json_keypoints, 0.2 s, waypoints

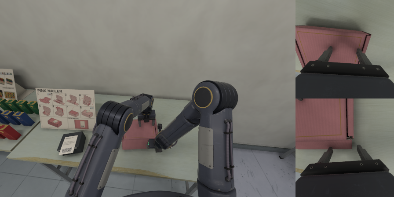R 416 -102 36, 35 11 -93, -2 -99 -12, 80. L 551 -66 88, 1 0 -100, -7 -100 0, 79. Base. Camera 54 -11 757, 75 -10 -66, -13 -99 0
{"right": {"points": [373.7, -114.8, 147.6, 416.5, -52.3, 42.0, 414.7, -151.3, 29.8]}, "left": {"points": [550.3, -66.0, 207.6, 547.7, -115.5, 87.6, 554.3, -16.6, 87.6]}, "base": [0.0, 0.0, 0.000]}

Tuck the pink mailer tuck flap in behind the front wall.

{"right": {"points": [391.4, -114.3, 141.4, 434.6, -54.3, 34.6, 431.6, -153.5, 24.2]}, "left": {"points": [550.0, -65.1, 196.9, 546.6, -114.7, 76.9, 553.3, -15.4, 77.0]}, "base": [0.1, 0.1, 0.000]}
